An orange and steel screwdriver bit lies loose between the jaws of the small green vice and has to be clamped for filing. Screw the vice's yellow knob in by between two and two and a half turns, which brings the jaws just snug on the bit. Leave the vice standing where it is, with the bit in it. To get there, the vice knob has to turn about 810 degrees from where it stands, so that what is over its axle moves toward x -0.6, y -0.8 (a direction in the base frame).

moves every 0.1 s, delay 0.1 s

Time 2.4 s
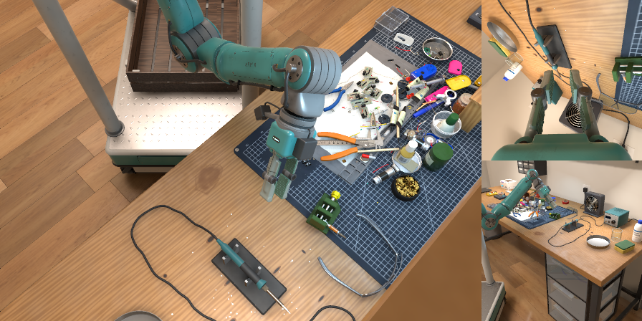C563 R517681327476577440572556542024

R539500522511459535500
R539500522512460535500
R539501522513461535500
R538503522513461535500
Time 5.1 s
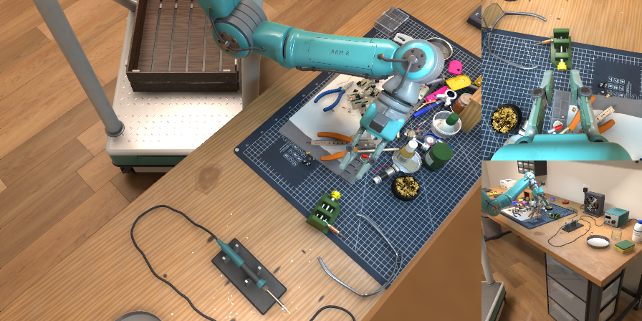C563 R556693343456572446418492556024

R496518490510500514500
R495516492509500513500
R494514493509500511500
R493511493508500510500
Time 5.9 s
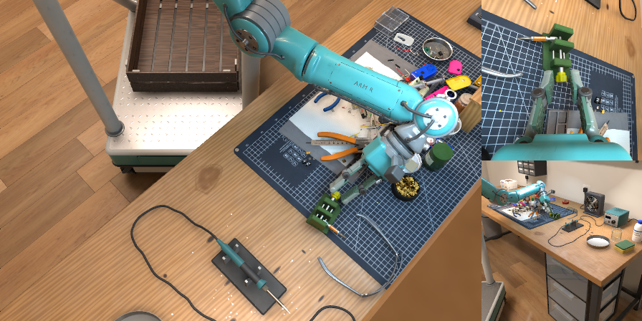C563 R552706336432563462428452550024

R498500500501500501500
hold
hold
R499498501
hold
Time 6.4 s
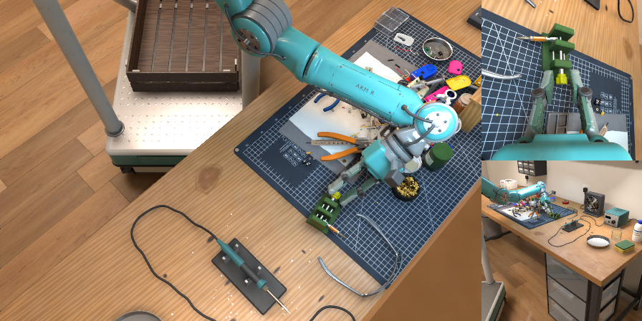C563 R552706335431562463429450549024

hold
R500499501500499500488
hold
hold
hold
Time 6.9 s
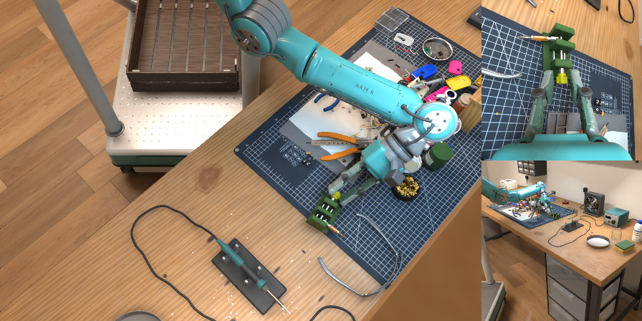C563 R552706336431562463428450549024

hold
hold
R499498501499500499500
R498498501494500492500
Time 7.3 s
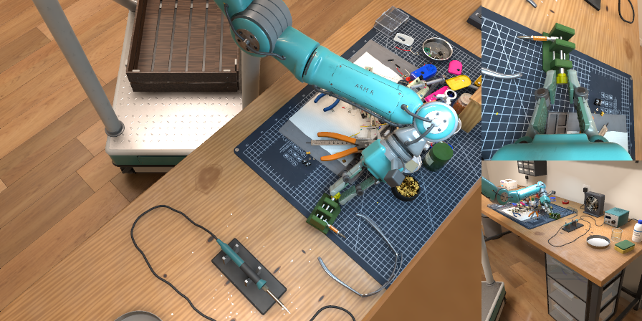C563 R552706336431562463428450549016

R498498502488500484494
R496498503483500476500
R495498503479500470500
R494499503476500467500
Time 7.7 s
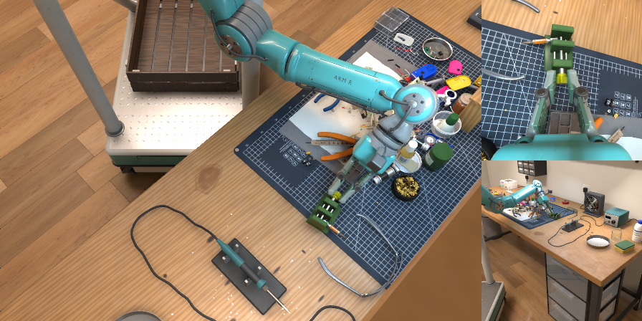C563 R551706336451571450418482555016

R494500503474501465500
R495500504477501468500
R495500503482501476510
R497500502489500486508
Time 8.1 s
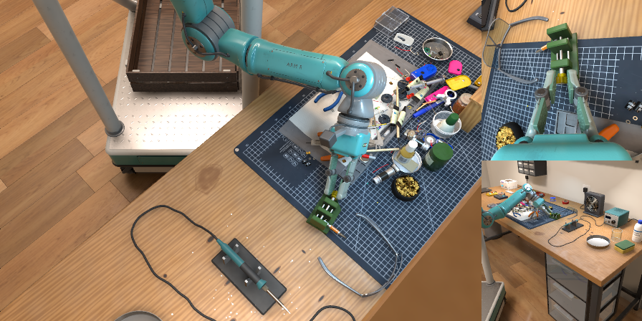C563 R549706337485566426424541551016

R499499501496500494500
hold
hold
R499499501
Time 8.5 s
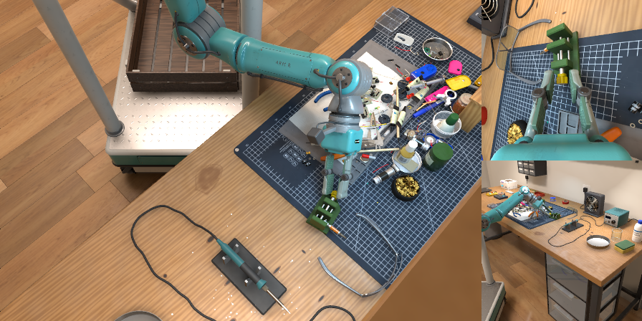C563 R549706337491562422428550548024

hold
R500499500504500506500
R501498500509500514500
R502498499516501524500
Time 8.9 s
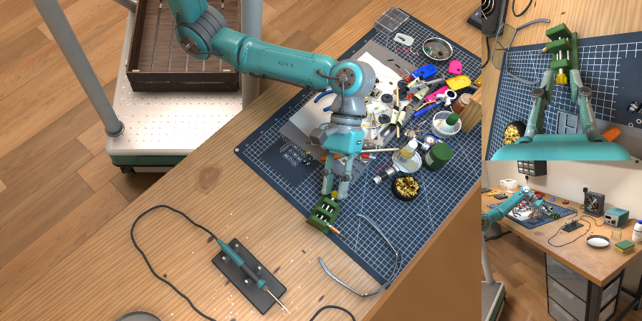C563 R549706337487565425425543550024

R503498498523501532500
R505497497526500535500
R504498498525500534500
R503498499522501530500
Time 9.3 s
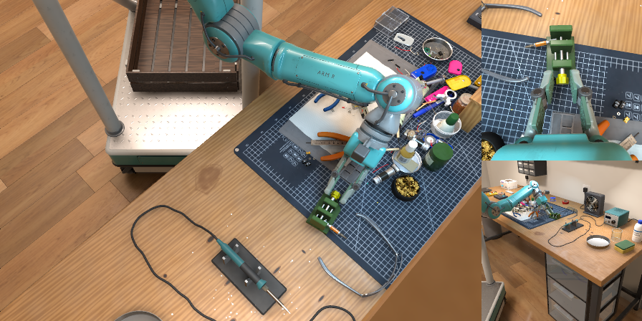C563 R551706336453571447418487556024

R502498500518501524500
R501498500512500516488
R500499501506500507500
hold
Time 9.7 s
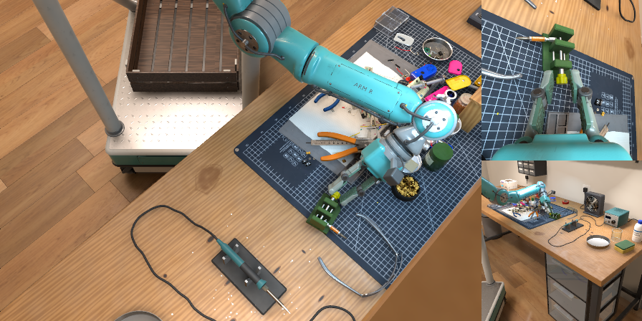C563 R552706336431562463429450549024

hold
R499499500
hold
R499499501497499497500
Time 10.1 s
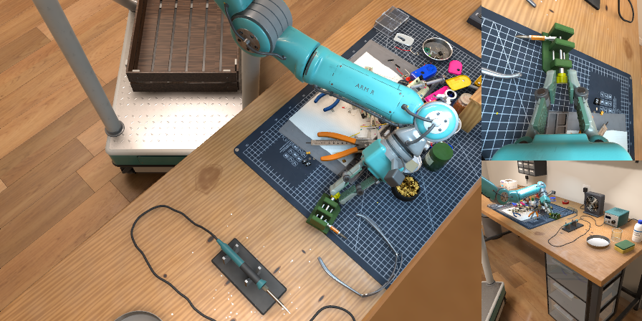C563 R552706336431562463429450549016

R498499501492499489494
R497499502486500480500
R495499502480500473500
R494499503477500469500
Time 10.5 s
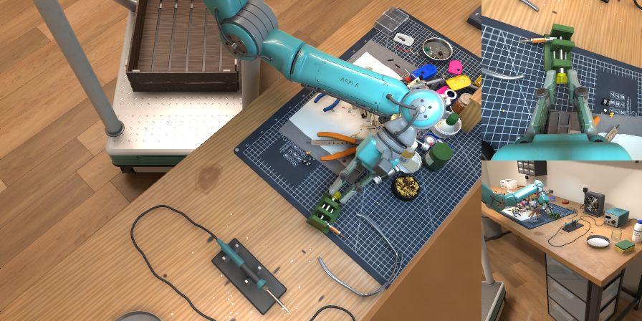C563 R551706336445570453420474554016

R493500504475500465500
R493501504475501465500
R494501503479501471500
R496500502485501479510
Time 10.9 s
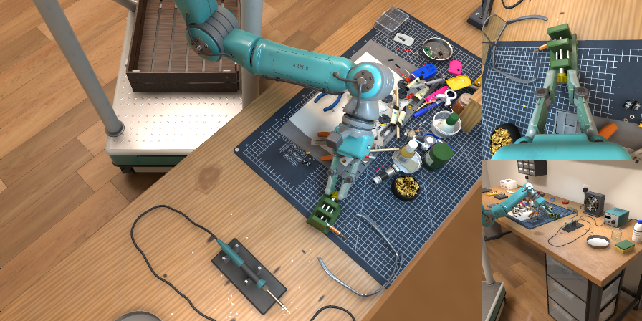C563 R550706337482567428422534553016

R497500502493500489508
hold
hold
R500499500500501500500
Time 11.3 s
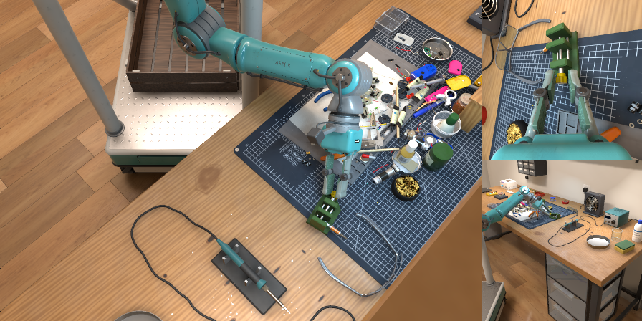C563 R549706338491562422428550548025

R500498500
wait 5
R500499501
hold
hold
R500499501500500501500
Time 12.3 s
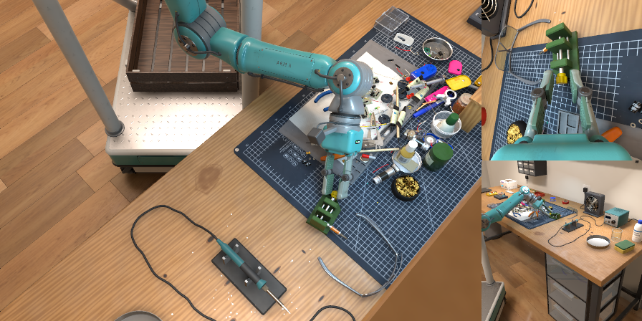C563 R549706337490562423428550549024

R500498501505500508500
R501498500512500516500
R503498498519500526500
R504498498524500534500
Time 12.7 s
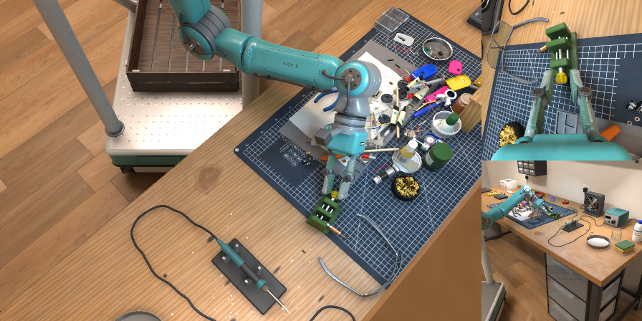C563 R549706337483567428423537552024

R504497498525500535500
R504498499524500533500
R503498499520500529500
R502498499516500523488
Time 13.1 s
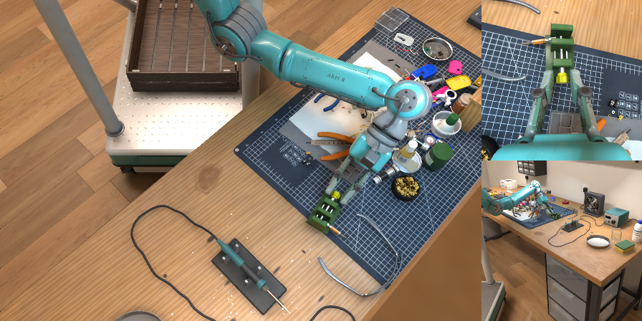C563 R551706336446569452420476554024

R500499500510500513500
R499499501504500504500
R499499501
R499498501500500500500
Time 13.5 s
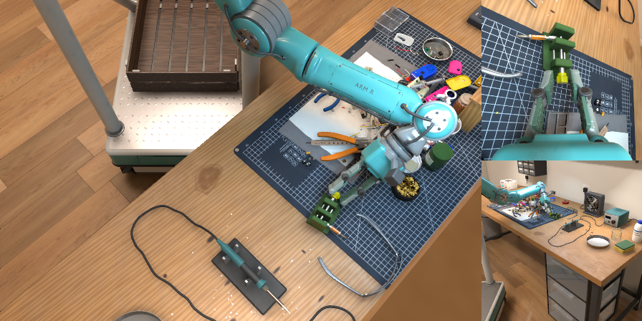C563 R552706336431562462428450548024

hold
R500499501
hold
hold
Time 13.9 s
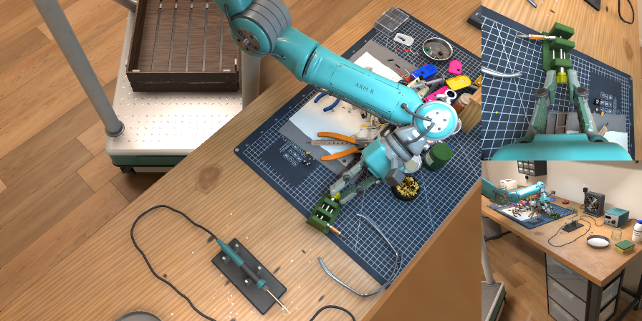C563 R552706336431562462428450548016

R499499501496500494500
R498498501490500486494
R496499502484500478500
R495499503480500471500
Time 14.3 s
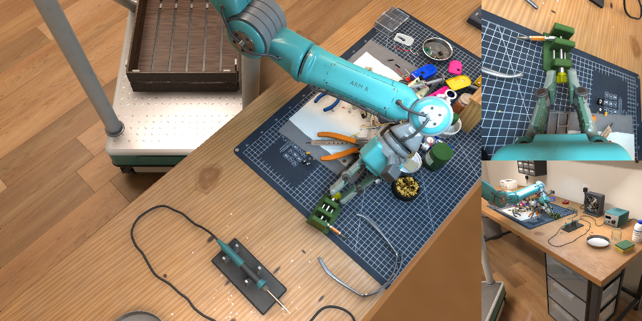C563 R552706336437566458424460551016

R494500503477500467500
R493500503475500465500
R493501504476500467500
R494501503481501473500
